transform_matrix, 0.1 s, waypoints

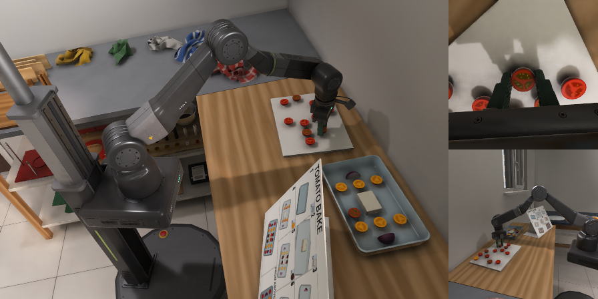R 682 274 34, 0 0 -100, -37 -93 0, 32. Base. Camera 540 -705 938, -17 69 -71, 99 11 -13
matrix: 0.928 -0.372 -0.002 0.682 -0.372 -0.928 0.001 0.274 -0.002 0.000 -1.000 0.034; gripper: 0.032
base: 0.000 0.000 0.000

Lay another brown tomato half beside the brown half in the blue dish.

matrix: 0.928 -0.373 -0.001 0.682 -0.373 -0.928 -0.003 0.274 0.000 0.003 -1.000 0.059; gripper: 0.030
base: 0.001 0.000 0.000
